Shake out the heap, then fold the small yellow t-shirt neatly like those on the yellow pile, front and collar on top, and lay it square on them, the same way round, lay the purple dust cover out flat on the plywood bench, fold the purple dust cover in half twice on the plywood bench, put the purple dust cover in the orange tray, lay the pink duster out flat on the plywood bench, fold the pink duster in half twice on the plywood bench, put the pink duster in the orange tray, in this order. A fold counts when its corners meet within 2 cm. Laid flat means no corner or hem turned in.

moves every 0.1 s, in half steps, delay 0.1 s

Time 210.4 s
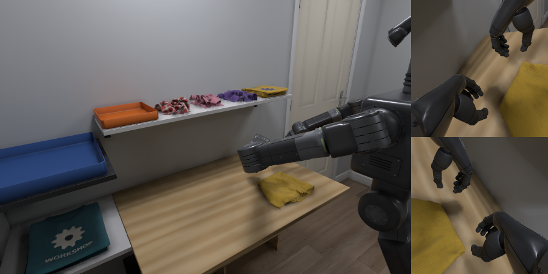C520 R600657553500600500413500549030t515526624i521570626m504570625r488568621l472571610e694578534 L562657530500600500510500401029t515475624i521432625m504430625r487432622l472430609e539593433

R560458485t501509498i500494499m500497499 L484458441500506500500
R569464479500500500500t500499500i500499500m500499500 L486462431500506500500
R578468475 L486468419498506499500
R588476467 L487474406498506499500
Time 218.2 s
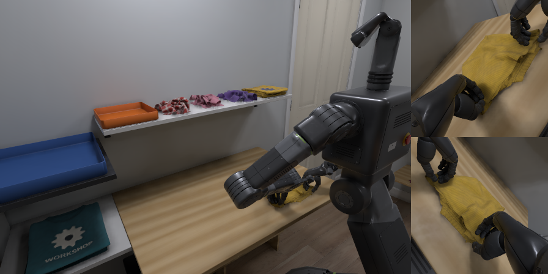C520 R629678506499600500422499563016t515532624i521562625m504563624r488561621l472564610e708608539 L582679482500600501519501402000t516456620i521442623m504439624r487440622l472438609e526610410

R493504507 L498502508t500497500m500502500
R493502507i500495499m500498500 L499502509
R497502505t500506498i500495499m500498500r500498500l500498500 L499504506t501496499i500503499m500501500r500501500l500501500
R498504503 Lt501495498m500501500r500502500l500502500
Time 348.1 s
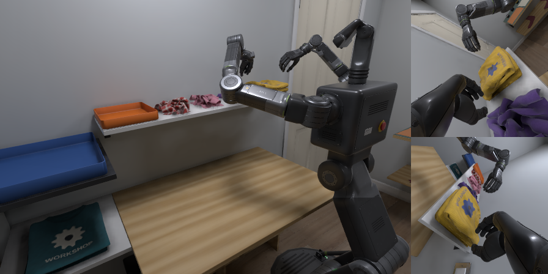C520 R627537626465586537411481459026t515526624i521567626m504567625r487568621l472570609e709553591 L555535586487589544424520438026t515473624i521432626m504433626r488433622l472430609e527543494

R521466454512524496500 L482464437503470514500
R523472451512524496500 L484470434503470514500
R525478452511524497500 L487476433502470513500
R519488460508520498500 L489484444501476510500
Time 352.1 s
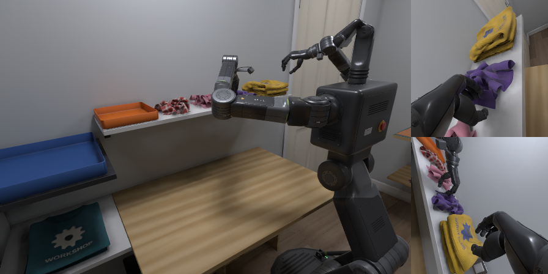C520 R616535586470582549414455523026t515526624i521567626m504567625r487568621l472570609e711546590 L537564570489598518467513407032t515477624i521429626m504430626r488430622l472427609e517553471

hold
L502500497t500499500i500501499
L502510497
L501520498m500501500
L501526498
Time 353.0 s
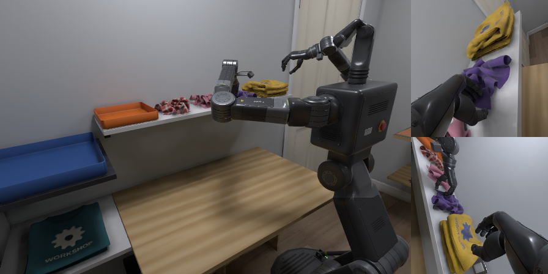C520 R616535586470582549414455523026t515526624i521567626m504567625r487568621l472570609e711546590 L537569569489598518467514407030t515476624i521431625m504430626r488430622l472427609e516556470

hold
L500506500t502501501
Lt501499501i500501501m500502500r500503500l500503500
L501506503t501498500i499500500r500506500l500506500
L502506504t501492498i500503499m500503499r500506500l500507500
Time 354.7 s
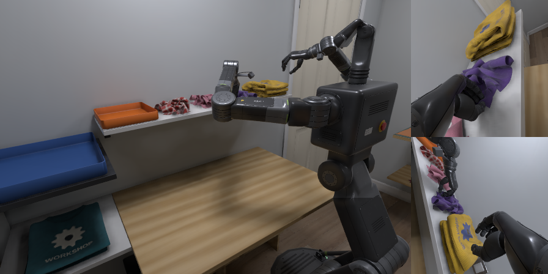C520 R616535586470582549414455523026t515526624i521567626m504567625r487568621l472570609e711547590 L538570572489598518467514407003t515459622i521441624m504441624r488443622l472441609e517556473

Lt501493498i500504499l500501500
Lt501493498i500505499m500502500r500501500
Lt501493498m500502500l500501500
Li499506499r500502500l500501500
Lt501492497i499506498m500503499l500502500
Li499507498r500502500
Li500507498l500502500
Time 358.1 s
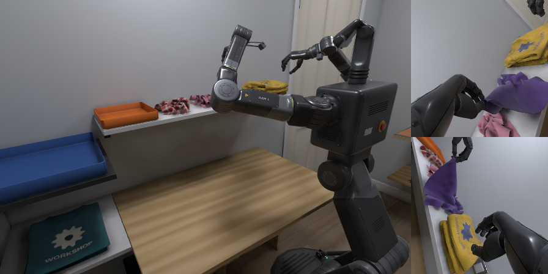C520 R616535586470582549414455523026t515526624i521567626m504567625r487568621l472570609e711547590 L532526550476589540493539408000t515458623i521443625m504446625r488449622l472447609e516543456

hold
hold
hold
R497508486497502505500t500496500i500504499m500504500r500503500l500504500
R490518475493502512500
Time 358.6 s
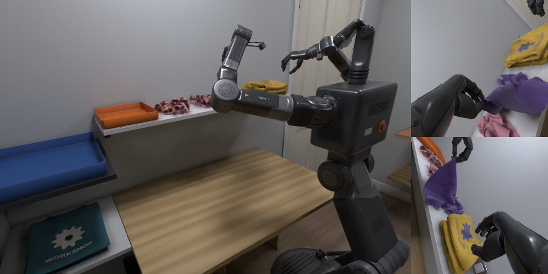C520 R616535586470582549414455524026t515526624i521567626m504567625r487568621l472570609e711547590 L533526550476589540493539408000t515458623i521443625m504446625r488449622l472447609e516543456

R482530464490502520500r500503500
R478536456488502523500
R474540454487502525500
R470542453484504526500
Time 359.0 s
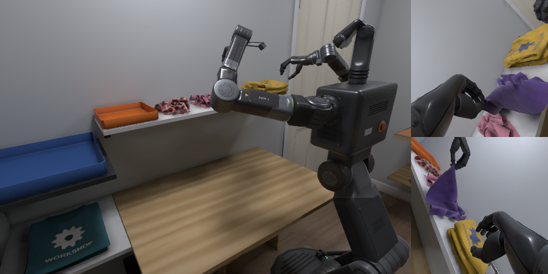C520 R611542578460581543421445529034t515523624i521571625m504571625r487572621l472574609e709551591 L533526550476589540493539408000t515458623i521443625m504446625r488449622l472447609e516543456

R468540457484504526500
R466540460487504525500e460534508
R461540464491504523500
R457540467494506517500
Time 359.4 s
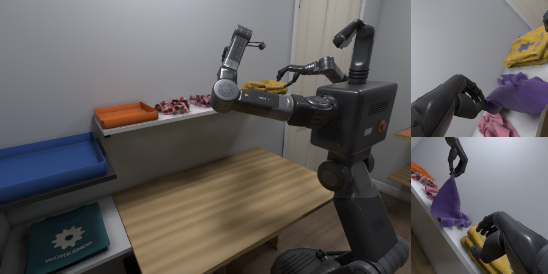C520 R603550569447576537433435537034t515523624i521571625m504571625r487572621l472574609e702558592 L533526550476589540493539408000t515458623i521443625m504446625r488449622l472447609e516543456

R453542466499510513500
R448540466504514509500
R446542465506516509500
R446540465507516507500e395510480
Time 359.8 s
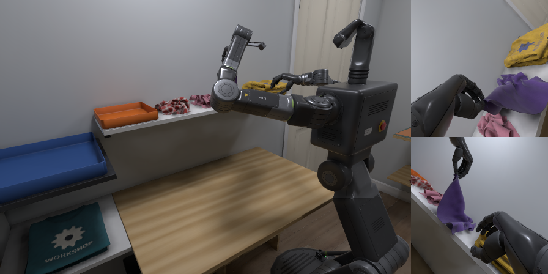C520 R593559563443571541442430542034t515523624i521571625m504571625r487572621l472574609e685564593 L533526550476589540493539408000t515458623i521443625m504446625r488449622l472447609e516543456

R451538465506516506500
R454534467505516508500 L505496499
R456532476505514508500
R458528488506510506500
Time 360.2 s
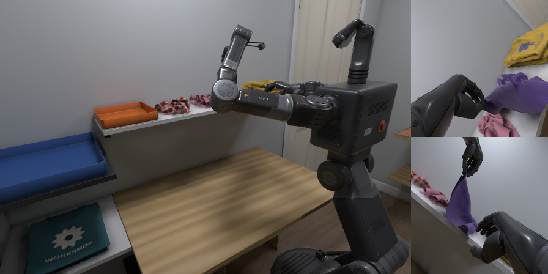C520 R582567557444566550451425545034t515523624i521571625m504571625r487572621l472574609e665568588 L532526550476589540493539408000t515458623i521443625m504446625r488449622l472447609e516543456

R453520511e472506485
R452512529e493502496
R462506535e503500499
R475500529
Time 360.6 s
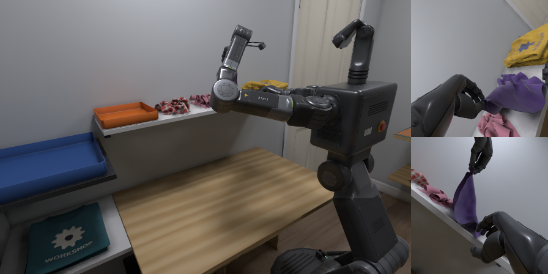C520 R571571560445564553454424545034t515523624i521571625m504571625r487572621l472574609e658570585 L532526550476589540493539408000t515458623i521443625m504446625r488449622l472447609e516543456

R491498515
hold
hold
hold
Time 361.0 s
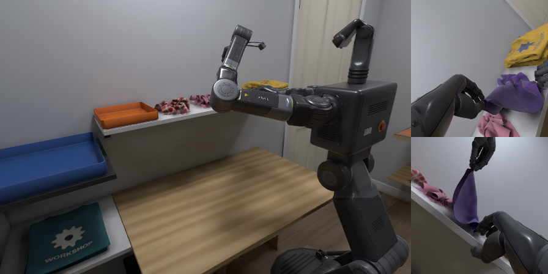C520 R569571563445564553454424545034t515522624i521571625m504571625r487572621l472574609e659570585 L532526550476589540493539408000t515458623i521443625m504446625r488449622l472447609e516543456

hold
R504498500
hold
hold
hold
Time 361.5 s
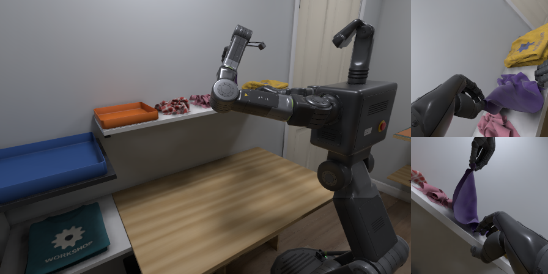C520 R569571563445564553454424545034t515522624i521571625m504571625r487572621l472574609e659570586 L532526550476589540493539408000t515458623i521443625m504446625r488449622l472447609e516543456

R520494491t500504500i500497500m500496500r500496500l500496500 L518492509
R537490485 L531486521
R551488489498496499500i500497500 L542484530503498499500
R556492501498490496500t500504499i499500500m500499500r500496500l500496500e552494522 L541486532504494498500
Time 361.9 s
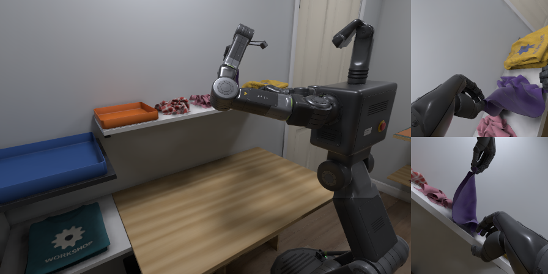C520 R573570561445564553454423545028t515526624i521569625m504568625r487568621l472571609e660570586 L536525553476589540493539408000t515458623i521443625m504446625r488449622l472447609e517542459

R553494513496480495500t500508498i499497499m500499499r500496500l500496500e579494525 L536490529505492499500
R549496520495474492500t500501500i500501500m499500500r500499500l500499500e601494526 L529492525505490499500
R549498523494472491500t500503500i500499500m500499500e618496525 L524492519507490497500
R546500524494472491500t501506499i500497500m500498500r500503500l500503500e618494514 L517494515507490497500
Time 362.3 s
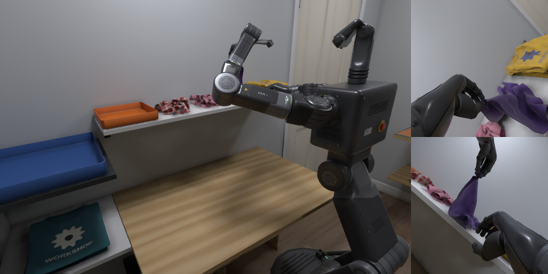C520 R583570563441568543444427540022t515530623i521568624m504567625r487565621l472568609e675569591 L542523559475587541499543410000t515458623i521443625m504446625r488449622l472447609e518539465

R538500518494478494500t500497501i500499501m500500501l500502500e599496507 L511496509505492499500
R527496514497484498500 L505494503505494499500
R516502505498492499500t499493501 L502500501
R506498501m500501500
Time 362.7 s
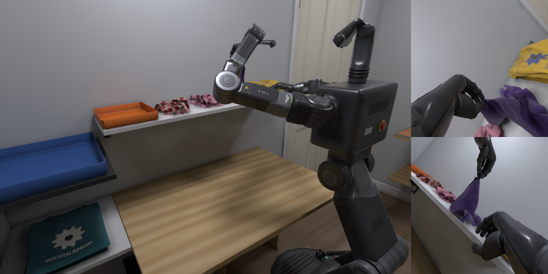C520 R590570567438572532437430533024t515528624i521567626m504567626r487568621l472570609e695568593 L544522561474586543504546411000t515458623i521443625m504446625r488449622l472447609e519538467

hold
R501496498500500500500
hold
R503498499
hold
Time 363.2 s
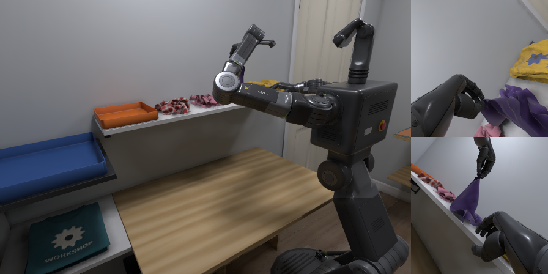C520 R590570567438572532436431533026t515526624i521567626m504568626r487568621l472570609e697568592 L544523561474586544504546411000t515458623i521443625m504446625r488449622l472447609e519538467

hold
hold
R501498498
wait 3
B497501500
B488505500
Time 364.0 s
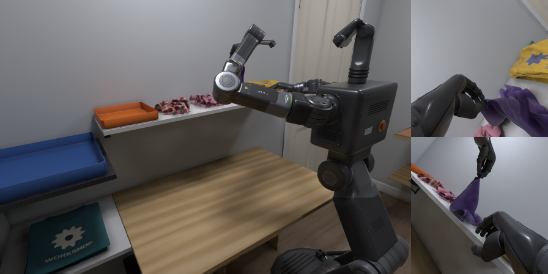C520 R590570567438572532436431533026t515526624i521567626m504568626r487568621l472570609e696568592 L544523561474586544504546411000t515458623i521443625m504446625r488449622l472447609e519538467

B476511500
B463517500
B453521500
B445524500
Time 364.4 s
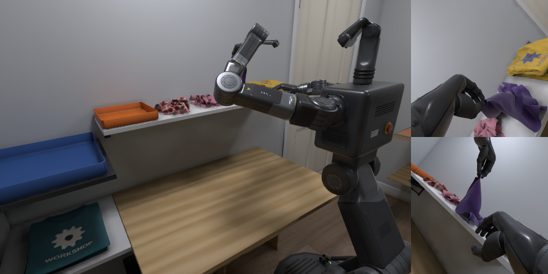C520 R592571556438572531436431534026t515526624i521567626m504568626r487568621l472570609e697568583 L546523550474586543504546411000t515458623i521443625m504446625r488449622l472447609e520538457

B442525500
B442525500
B445524500
B452521500
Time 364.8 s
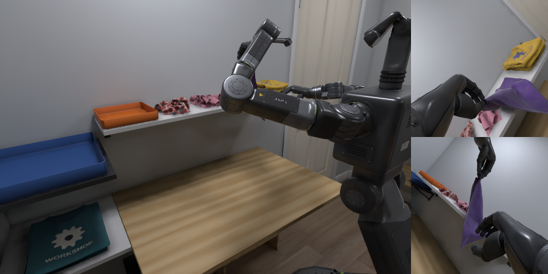C520 R595570528438572532436430533026t515526624i521567626m504568626r487568621l472570609e701568557 L549522522474586544504546411000t515458623i521443625m504446625r488449622l472447609e523538432

B460518500
B471513500
B484507500
hold
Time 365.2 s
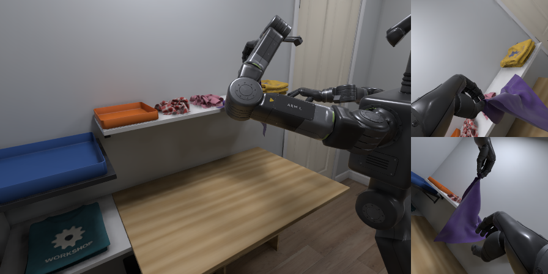C520 R597570510438572532436430533026t515526624i521567626m504568626r487568621l472570609e704568539 L551522504474586544504547412000t515458623i521443625m504446625r488449622l472447609e526538414

hold
hold
hold
hold
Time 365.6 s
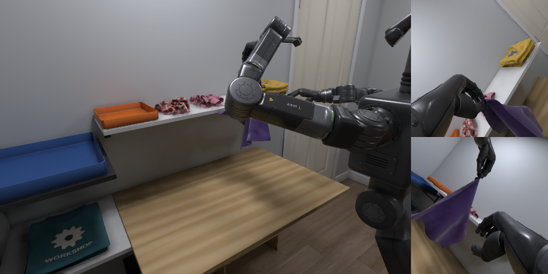C520 R597571513438572532436431534026t515526624i521567626m504568626r487568621l472570609e704568537 L551523507474586543504546411000t515458623i521443625m504446625r488449622l472447609e526538412

L503494488500500500500
hold
hold
hold
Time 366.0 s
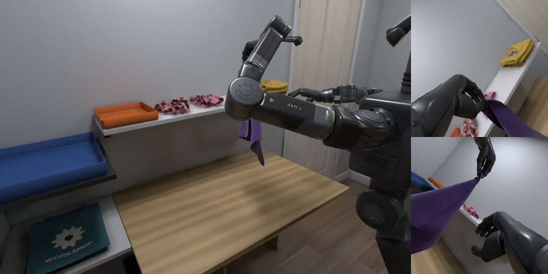C520 R597570511438572532436430533026t515526624i521567626m504568626r487568621l472570609e704568537 L551522505474586543504546411000t515458623i521443625m504446625r488449622l472447609e526538412

hold
hold
hold
hold
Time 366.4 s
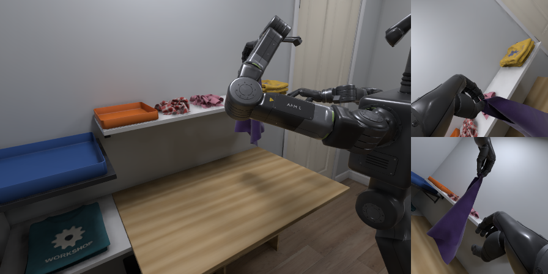C520 R597570512438572532436431533026t515526624i521567626m504568626r487568621l472570609e704568537 L551523506474587543504546411000t515458623i521443625m504446625r488449622l472447609e526538412

hold
hold
hold
hold
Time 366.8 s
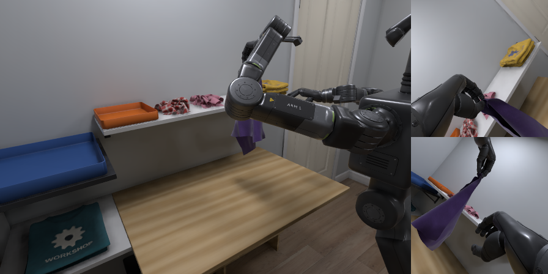C520 R597570512438572532436431533026t515526624i521567626m504568626r487568621l472570609e704568537 L551522506474586543504546411000t515458623i521443625m504446625r488449622l472447609e526538412

hold
hold
hold
hold
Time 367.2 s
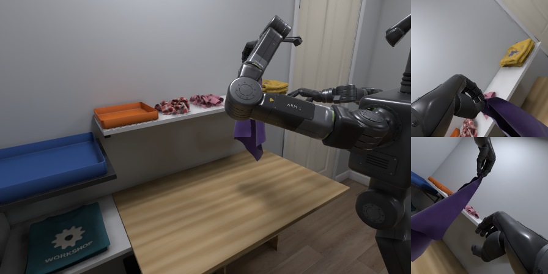C520 R597570512438572532436431533026t515526624i521567626m504568626r487568621l472570609e704568537 L551522506474587543504546411000t515458623i521443625m504446625r488449622l472447609e526538412

hold
hold
hold
hold
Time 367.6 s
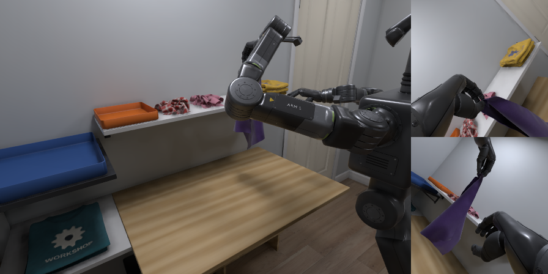C520 R597570512438572532436431533026t515526624i521567626m504568626r487568621l472570609e704568537 L551522506474587543504546411000t515458623i521443625m504446625r488449622l472447609e526538412

hold
hold
hold
hold
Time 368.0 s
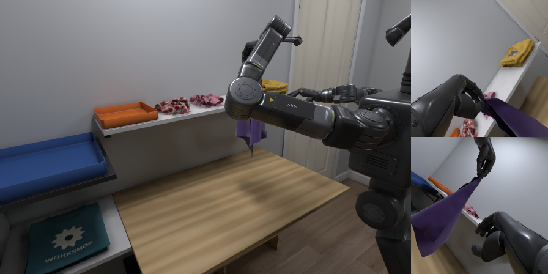C520 R597570512438572532436431533026t515526624i521567626m504568626r487568621l472570609e704568537 L551522506474587543504546411000t515458623i521443625m504446625r488449622l472447609e526538412

hold
hold
hold
hold
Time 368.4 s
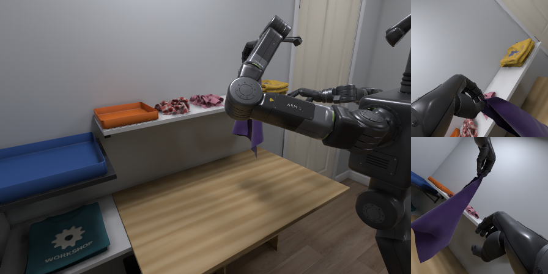C520 R597570512438572532436431533026t515526624i521567626m504568626r487568621l472570609e704568537 L551522506474587543504546411000t515458623i521443625m504446625r488449622l472447609e526538412

hold
hold
hold
hold
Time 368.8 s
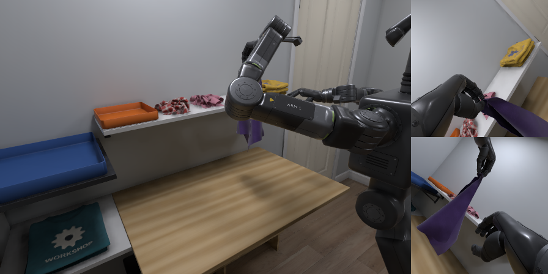C520 R597570512438572532436431533026t515526624i521567626m504568626r487568621l472570609e704568537 L551522506474587543504546411000t515458623i521443625m504446625r488449622l472447609e526538412

hold
hold
hold
hold
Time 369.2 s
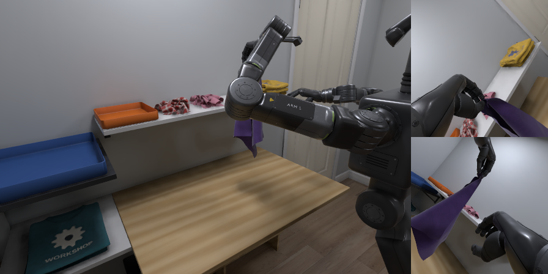C520 R597570512438572532436431533026t515526624i521567626m504568626r487568621l472570609e704568537 L551522506474587543504546411000t515458623i521443625m504446625r488449622l472447609e526538412

hold
hold
hold
hold
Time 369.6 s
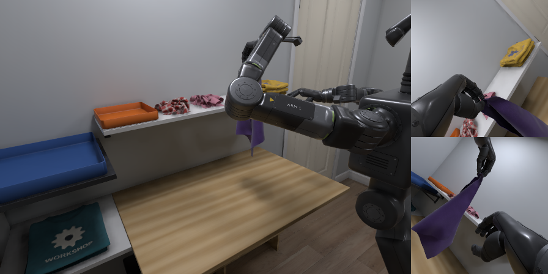C520 R597570512438572532436431533026t515526624i521567626m504568626r487568621l472570609e704568537 L551522506474587543504546411000t515458623i521443625m504446625r488449622l472447609e526538412

hold
hold
hold
hold
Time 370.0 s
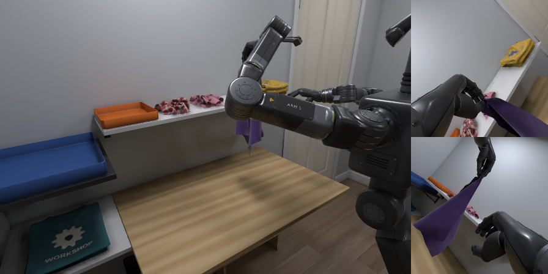C520 R597570512438572532436431533026t515526624i521567626m504568626r487568621l472570609e704568537 L551522506474587543504546411000t515458623i521443625m504446625r488449622l472447609e526538412

hold
hold
hold
hold
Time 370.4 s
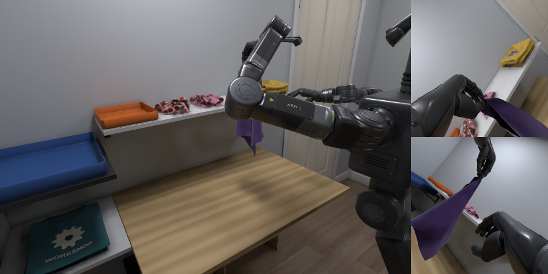C520 R597570512438572532436431533026t515526624i521567626m504568626r487568621l472570609e704568537 L551522506474587543504546411000t515458623i521443625m504446625r488449622l472447609e526538412

hold
hold
hold
hold
